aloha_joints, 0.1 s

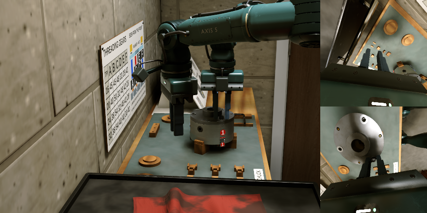R joints 93 6 -96 86 94 -85 168, 434 47 126, 0 -1 -100, -100 -3 0, 18. L joints 112 44 -118 84 107 -80 55, 527 280 168, 0 0 -100, 36 -93 0, 21. Torso joints 429. Base. Camera 406 1196 505, 16 -94 -30, -99 -16 -3
[1.953, 0.765, -2.060, 1.461, 1.867, -1.397, 0.967, 0.19, 1.627, 0.105, -1.670, 1.498, 1.634, -1.489, 2.929, 0.17, 0.429, 0.000, 0.000, 0.000]

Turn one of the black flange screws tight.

[1.953, 0.765, -2.059, 1.461, 1.867, -1.397, 0.967, 0.19, 1.621, 0.105, -1.662, 1.499, 1.624, -1.496, 2.713, 0.17, 0.429, 0.000, 0.000, 0.000]
